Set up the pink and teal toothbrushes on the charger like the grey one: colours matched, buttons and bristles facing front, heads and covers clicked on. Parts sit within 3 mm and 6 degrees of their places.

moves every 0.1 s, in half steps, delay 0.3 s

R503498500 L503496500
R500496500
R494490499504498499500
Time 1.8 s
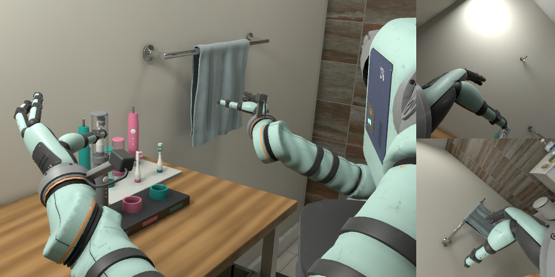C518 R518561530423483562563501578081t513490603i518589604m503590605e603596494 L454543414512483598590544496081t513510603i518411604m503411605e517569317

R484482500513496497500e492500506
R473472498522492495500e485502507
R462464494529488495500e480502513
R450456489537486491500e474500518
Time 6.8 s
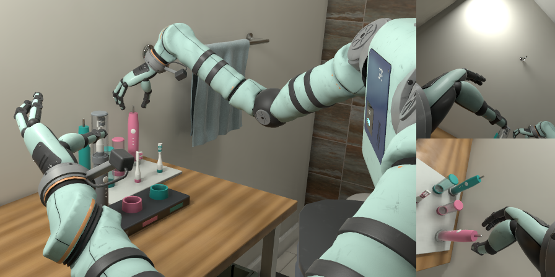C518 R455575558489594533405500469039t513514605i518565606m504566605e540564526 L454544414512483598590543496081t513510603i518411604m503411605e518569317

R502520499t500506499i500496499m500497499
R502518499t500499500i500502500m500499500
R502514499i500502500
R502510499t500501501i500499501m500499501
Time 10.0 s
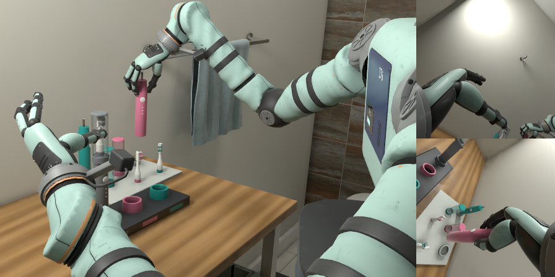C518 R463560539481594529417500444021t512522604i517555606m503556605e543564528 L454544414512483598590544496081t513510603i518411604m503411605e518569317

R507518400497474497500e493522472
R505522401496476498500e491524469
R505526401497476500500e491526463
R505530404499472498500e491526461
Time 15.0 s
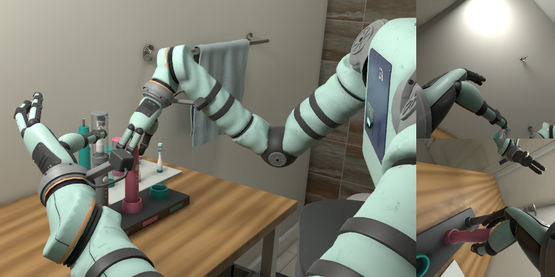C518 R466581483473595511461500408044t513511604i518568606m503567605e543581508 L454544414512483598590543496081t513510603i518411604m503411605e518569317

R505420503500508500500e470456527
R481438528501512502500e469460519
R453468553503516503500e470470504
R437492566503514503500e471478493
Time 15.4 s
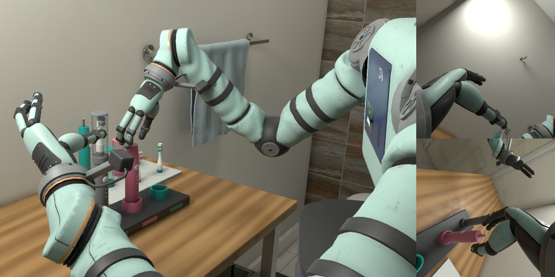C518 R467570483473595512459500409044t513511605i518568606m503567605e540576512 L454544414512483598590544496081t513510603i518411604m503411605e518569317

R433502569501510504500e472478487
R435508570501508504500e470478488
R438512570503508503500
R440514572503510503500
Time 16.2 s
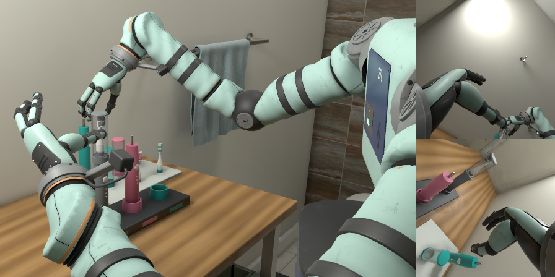C518 R442567511473595517445500417044t513511605i518568606m503567605e527562512 L454544414512483598590543496081t513510603i518411604m503411605e518569317

R483504527
R493502513503502500500
hold
hold
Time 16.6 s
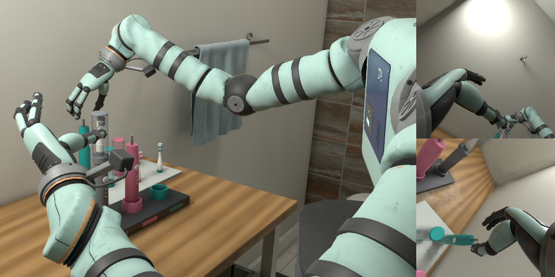C518 R434570521472594519443500418044t513511605i518568606m503567605e522554513 L454544414512483598590543496081t513510603i518411604m503411605e518569317

hold
hold
R500512500
R498528501t500503500i500497500m500498501
R500536503t500505500i500495500m500495501
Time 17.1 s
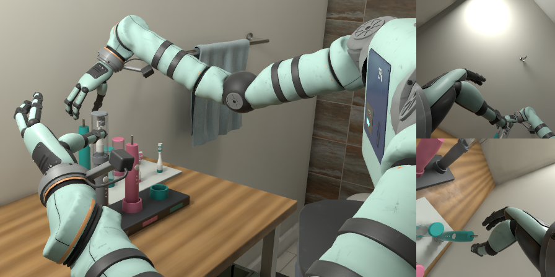C518 R433570522473594520442500419044t513511605i518568606m503567605e521552513 L454544414512483598590543496081t513510603i518411604m503411605e518569317

R501538502t500501500i500499500m501500500
R503538500t500506499i500497499m501498499
R503536500t500502500i500497500m500497500
R502526499t500504500i500495500m500495500
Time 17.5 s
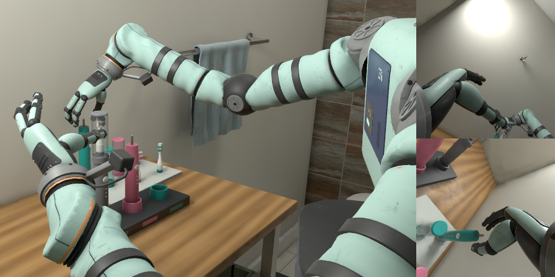C518 R432576523473594520442500419040t513513605i518565606m503565606e522554513 L454544414512483598590543496081t513510603i518411604m503411605e518569317

R503516497t500504500i500495500m500495500
R503508497t500504500i500495500m500495500
Rt500504500i500495500m500495500
Rt500504500i500495500m500495500
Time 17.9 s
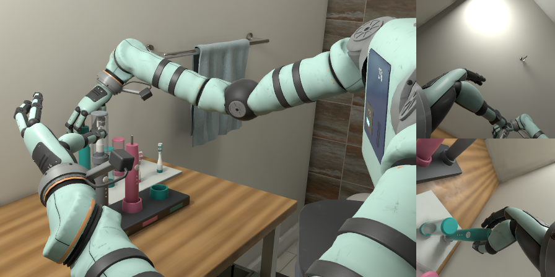C518 R432584523473594520442500419033t513516604i518562605m503562605e523556512 L454544414512483598590543496081t513510603i518411604m503411605e518569317

Rt500499500i500499500m500495500
Rt500501500i500498500m500499500
R503494500t500507499i500495499m500499499
R503488500t501514497i500492498m500498499
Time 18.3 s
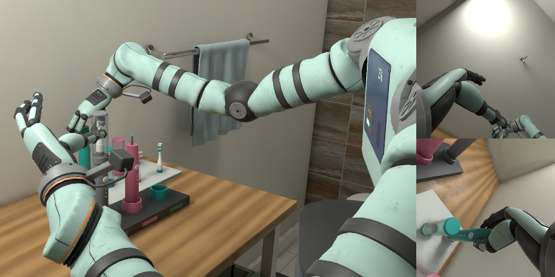C518 R432586523473594520442500419024t513520605i518557606m504556605e523557512 L454544414512483598590544496081t513510603i518411604m503411605e518569317

R504480499t501517496i499490497m500496498
R504472499i499490497
R504470499t501513496m500495498
R502476499t501514496
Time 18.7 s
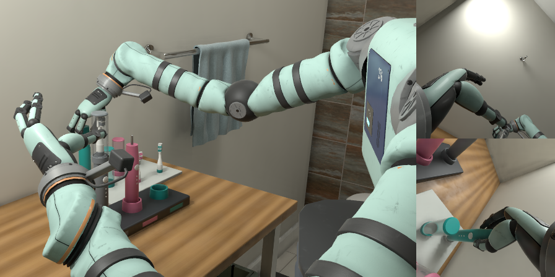C518 R432585523473594520442500419022t513520605i518555606m504555605e523557512 L454544414512483598590543496081t513510603i518411604m503411605e518569317

R502488499t502515496i500489497m500494499
hold
hold
R509494485500508500500m501495498
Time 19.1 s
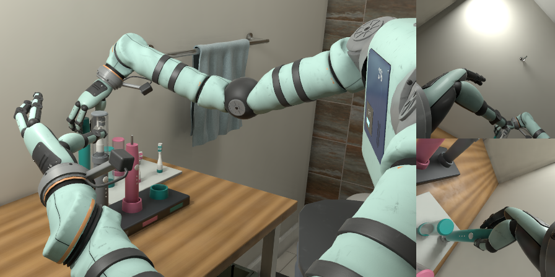C518 R432580523473594520442500419021t513521604i518555606m503555605e522555512 L454544414512483598590544496081t513510603i518411604m503411605e518569317

R515490470498518501500
R516488453498526501500
R522484444499532498500e516544475
R540480445499536498500e523548474
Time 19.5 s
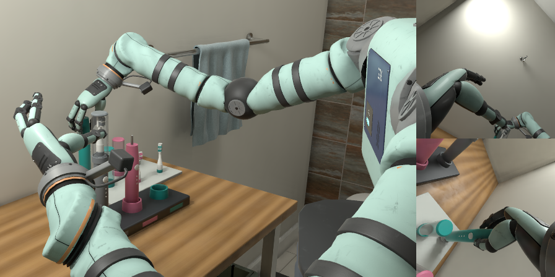C518 R433580522473594521440500420021t513521604i518555606m503554606e523557512 L454544414512483598590543496081t513510603i518411604m503411605e518569317

R560478450499536498500e533552481
R580480459499536498500e542552485
R595482468499536498500e546552484
R604482476497536497500e546548481
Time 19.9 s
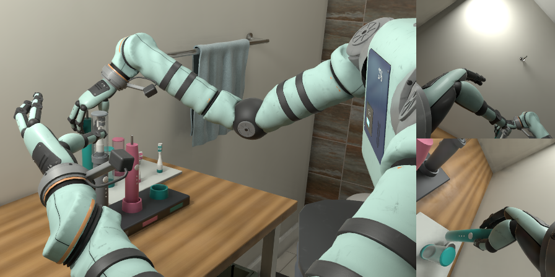C518 R438577511479594526423500436021t513521604i518555606m504555606e528567508 L454544414512483598590543496081t513510603i518411604m503411605e518569317

R605488480497536497500e542546476
R594496483497532497500
R580502487499528496500
R559504491499520496500
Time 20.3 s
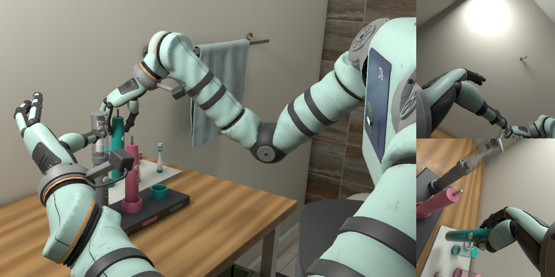C518 R458573503486595529408499460021t513521604i518555606m504555606e538579504 L454543414512483598590544496081t513510603i518411604m503411605e518569317

R539504494500512497500
R522502498500506497500
hold
hold
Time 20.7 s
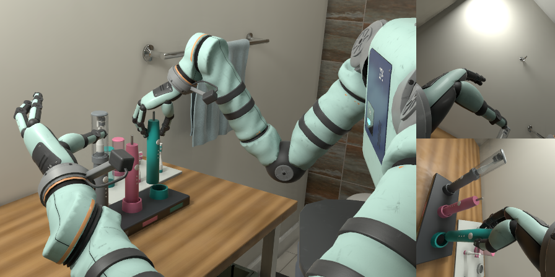C518 R475574500493595530402499480021t513521604i518555606m504555606e547587499 L454544414512483598590544496081t513510603i518411604m503411605e517569317

hold
R502502499503500500500
R503506500
R503508500503500500500
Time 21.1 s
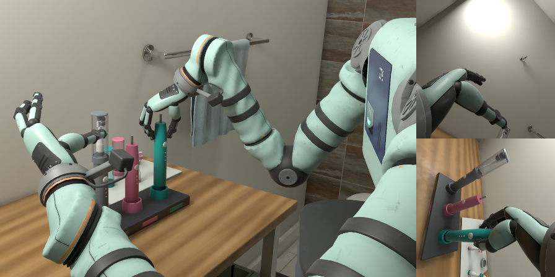C518 R478574500495595531402500482021t513521604i518555606m504555606e548588498 L454544414512483598590543496081t513510603i518411604m503411605e517569317

R503508500
R503512500
R503516500
R503516500
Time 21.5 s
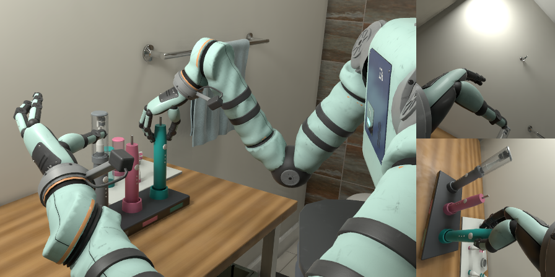C518 R478576500495595532402501482021t513521604i518555606m504555606e549588498 L454544414512483598590543496081t513510603i518411604m503411605e517569317

R503512500
R503508500
R502504499
hold
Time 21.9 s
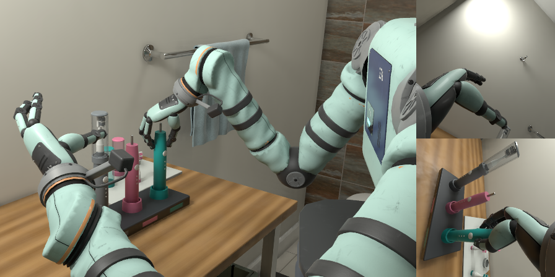C518 R478580500495594533402501482021t513521604i518555606m504555606e552589500 L454544414512483598590543496081t513510603i518411604m503411605e517569317

hold
Rt501512497i499492497m500496498
Rt500504499i500497499m500499499
Rt500499500i500501500m500501500
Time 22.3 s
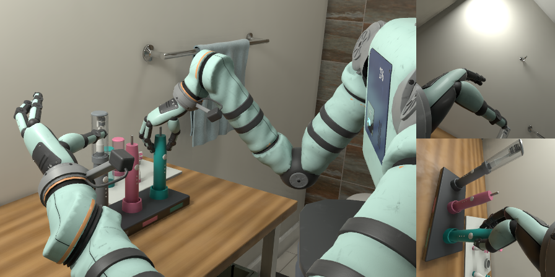C518 R478581500495594533402501482021t513521604i518555606m504555605e554590500 L454544414512483598590544496081t513510603i518411604m503411605e517569317

R501496502t500499500i500501500m500501500
R503494500t500499500i500502500m500502500
R503494500t500498500i500503500m500503500
Rt500495500i500507500m500507500
Rt500491500i500511500m500511500
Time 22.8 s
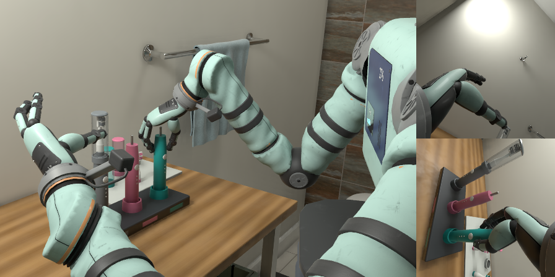C518 R478581500495594532402501482024t513519605i518556606m504556605e553590500 L454544414512483598590543496081t513510603i518411604m503411605e517569317

Rt500493500i499508500
Rt500496500m500505500
Rt500499500
R502494499
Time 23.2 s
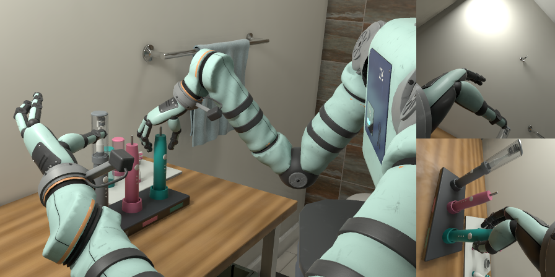C518 R478581500495594532402501482036t513514605i518563606m504563605e553590500 L454544414512483598590543496081t513510603i518411604m503411605e517569317

R503474500
R501454502500498500500
R501456504497486500500
R499470511494476499500
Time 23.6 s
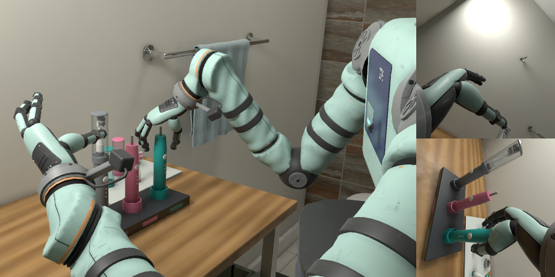C518 R478581500495594533402501482044t512511605i518567606m504568605e553590500 L454544414512483598590543496081t513510603i518411604m503411605e517569317

R496490521494470499500
R494508528492466499500t500503500i500497500m500497500
R492516532492464499500t500506500i500495500m500495500
R488518533493464501500t500502500i500499500m500499500e504492517
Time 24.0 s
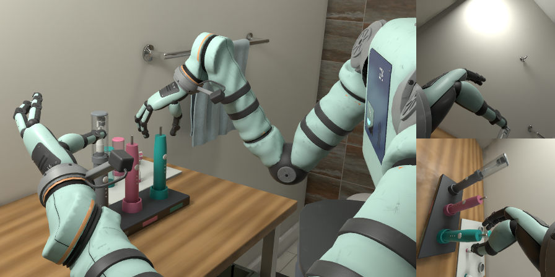C518 R477573501492595530404500473044t512511605i517567606m504568605e547587500 L454544414512483598590543496081t513510603i518411604m503411605e517569317

R485516533493464501500t500506499i500496499m500498499e496490514
R485516533492466499500t500502500i500498500m500498500e491486518
R484516534492466499500t500503500i500497500m500498500e485482520
R482514535493466501500t501508499i500494499m500497500
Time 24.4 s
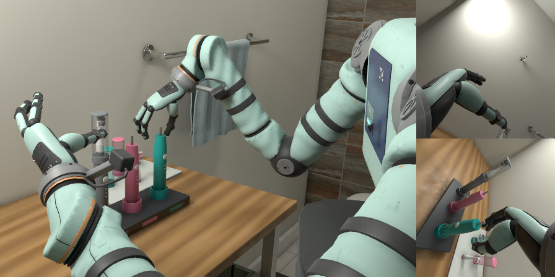C518 R475576508486597521415499448037t513514605i517564606m504564605e549585506 L454544414512483598590544496081t513510603i518411604m503411605e517569317

R482516535493466501500t500499500i501500500m500499500
R483516537494464499500t500498500i500502500
R484518538494464499500
R483520539493466501500
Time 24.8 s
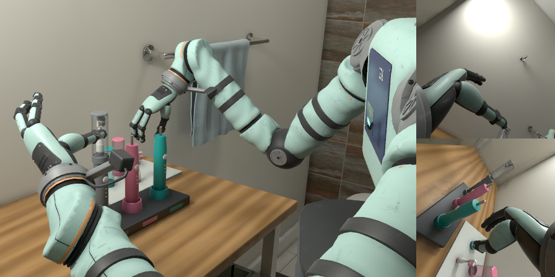C518 R470581515482598511431495427030t513519604i517560605m504562605e547581510 L454544414512483598590543496081t513510603i518411604m503411605e517569317

R484520538494470499500
R488518533494474499500
R492514525497482500500
R494508518498488501500
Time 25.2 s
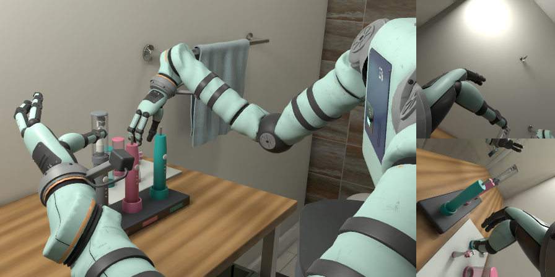C518 R466585522481598501451492413032t513517604i518562605m504562605e541574516 L454544414512483598590543496081t513510603i518411604m503411605e518569317

R498502510
hold
hold
R503496497
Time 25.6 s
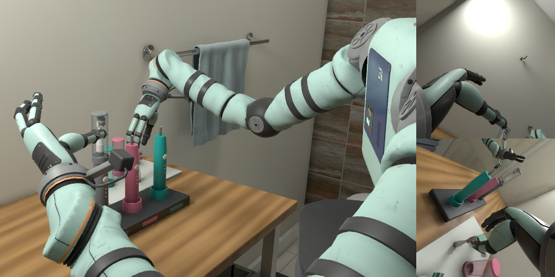C518 R463590529482598493468487406032t513517604i517562605m504562605e535566518 L454544414512483598590543496081t513510603i518411604m503411605e518569317

R503498497
R500510497e491502489
R500524497t500502500i500498500m500498500
R500536497t500505500i500496500m500495500
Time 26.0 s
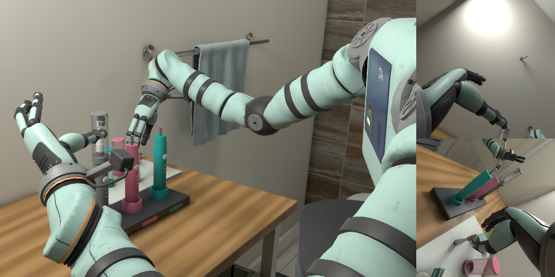C518 R463590529482598493468488406033t513517604i517562605m504562605e535566519 L454544414512483598590544496081t513510603i518411604m503411605e518569317

R502540499i500496500
R502540499t500504500i500496500m500496500
R502542499t500501500i500499500m499500500
R502538499t500504499i500497499m500499499
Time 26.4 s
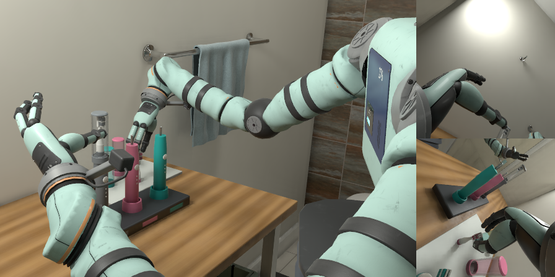C518 R463595529482598493468487406029t513519604i517560605m504560605e535567516 L454544414512483598590543496081t513510603i518411604m503411605e518569317

R502532499t500503500i500496500m500496500
R504522499t500503500
R504512499t500502501i500497501m500496501
R502504499t500503500i500496500m500496500
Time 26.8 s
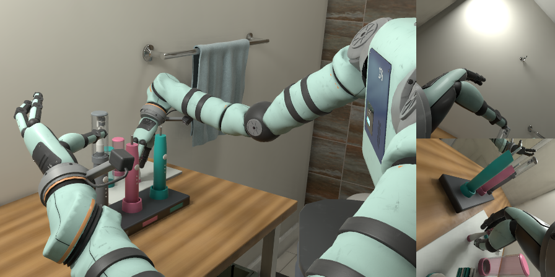C518 R462605529482598493468487406022t513522604i517557605m503557605e535569515 L454544414512483598590543496081t513510603i518411604m503411605e518569317

Rt500504500i500495500m500495500
Rt500504500i500495500m500495500
Rt500504500i500495500m500495500
Rt500499500i500500499m500495500
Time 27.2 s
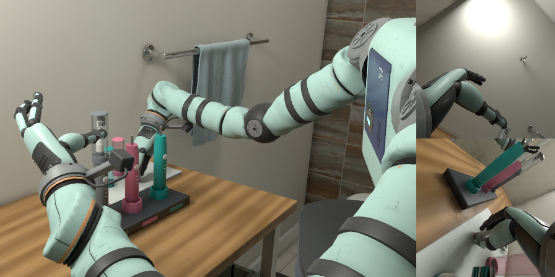C518 R463609529482598493468488406014t513526604i517552605m503552605e535569515 L454544414512483598590544496081t513510603i518411604m503411605e518569317

R504496499t500504499i500497499m500499499
R504490499t500508497i500495498m500499498
R503482500t500507498i500496499m500500499
R502472499i500496499
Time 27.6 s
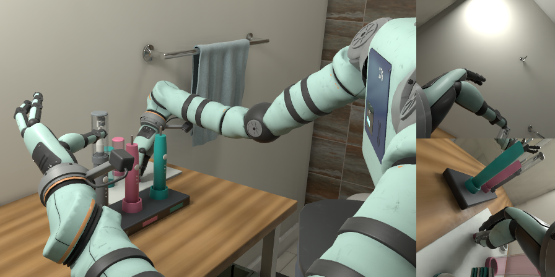C518 R462609529482598493468488406009t513527605i518549606m503547606e535569515 L454544414512483598590544496081t513510603i518411604m503411605e518569317

R502468499t500505499m500498499
R502478499
hold
hold
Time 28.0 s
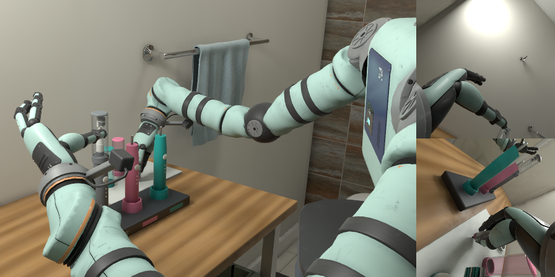C518 R463606529482598493468488406008t513528604i518549605m503548605e535569515 L454544414512483598590544496081t513510603i518411604m503411605e518569317

hold
R503478488500506500500
R504458473500514500500
R504446461500524500500e515532477
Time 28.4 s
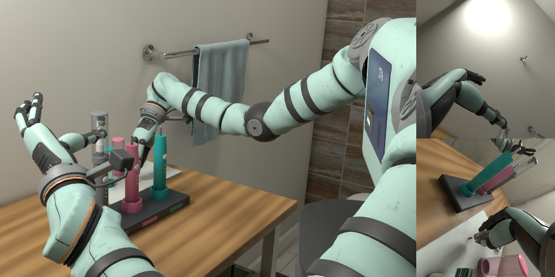C518 R462604529482598493468488406007t513528605i518549605m503548605e535569515 L454544414512483598590543496081t513510603i518411604m503411605e518569317

R502438452500532500500t501506498
R503436449500534500500t501507498i499495498
R501438450497534500500m501497499
R500442452497534500500
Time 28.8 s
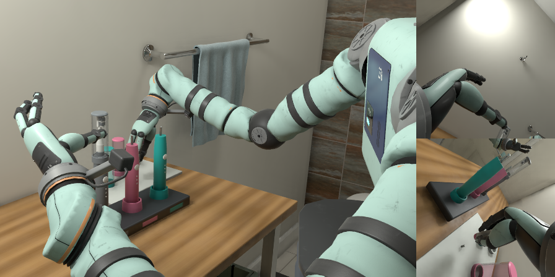C518 R463597524481598496459488410007t513528605i518549605m503548605e538574513 L454544414512483598590544496081t513510603i518411604m503411605e518569317

R501444453498534501500t501507498e498514476
R502448455498534501500e496512475
R503450456500534500500e494506479
R503452459500534500500e492502481
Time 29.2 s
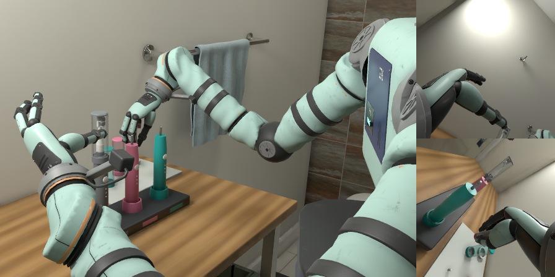C518 R462583514481598501436488424007t513528604i518548605m504547605e541579509 L454544414512483598590544496081t513510603i518411604m503411605e518569317

R504456461498536501500e489500480
R506460459497534500500e488500479
R506464459500534500500e484498477
R506468462500534500500e484498474
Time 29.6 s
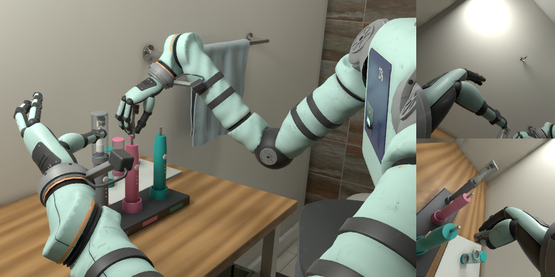C518 R462573504481598506418488443007t513528604i518548605m504547605e540580504 L454543414512483598590544496081t513510603i518411604m503411605e517569317

R507472461500534500500e483500470
R510478461500534500500e485500468
R510486461500534500500e490500478
R508492463500530500500e494498492
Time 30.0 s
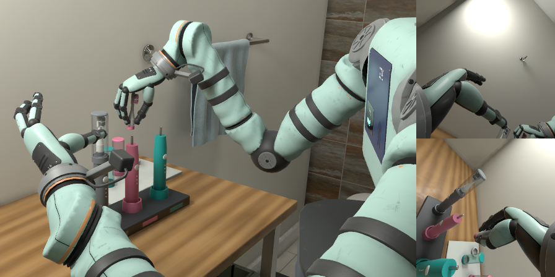C518 R463565496484598510406488467007t513528604i518548605m504547605e537581499 L454544414512483598590543496081t513510603i518411604m503411605e518569317

R509498467500524500500e497498500
R508500475500518500500e498498501
R506500485500512500500e500498503
R504500492e500498503
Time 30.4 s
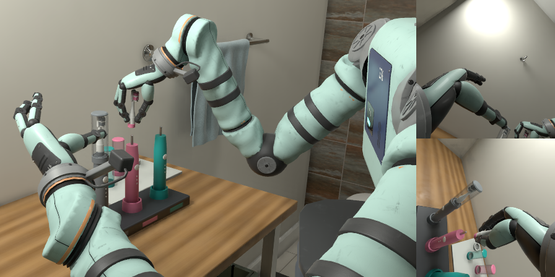C518 R465563487487598514401488492007t513528604i518548605m504547605e535581494 L454544414512483598590543496081t513510603i518411604m503411605e517569317

Re500500503
R503498500498500501500
hold
hold
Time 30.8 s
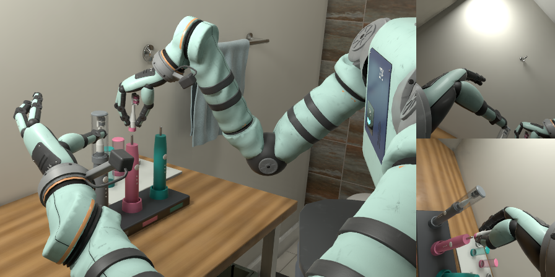C518 R466563483488598516401488501007t513528604i518548605m504547605e535580494 L454544414512483598590544496081t513510603i518411604m503411605e518569317

R502500499497504500500
R500504497496508498500
R502504499496506498500
R503502500
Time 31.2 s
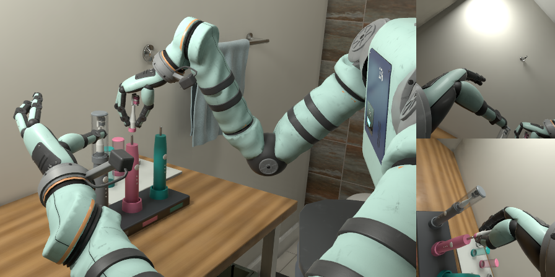C518 R466563483488598515401487502007t513528604i518548605m504547605e535581494 L454544414512483598590543496081t513510603i518411604m503411605e517569317

R503502500
R503502500
R503504500
R503504500
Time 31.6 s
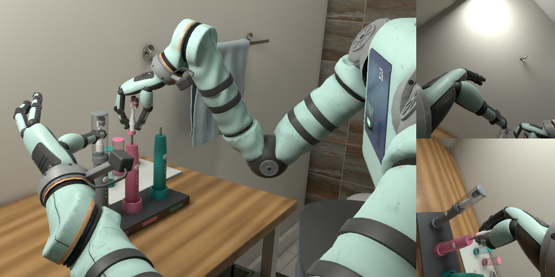C518 R466565483489599513401488506007t513528604i518548605m504547605e535581493 L454544414512483598590543496081t513510603i518411604m503411605e517569317

hold
hold
hold
R501498502493500495500
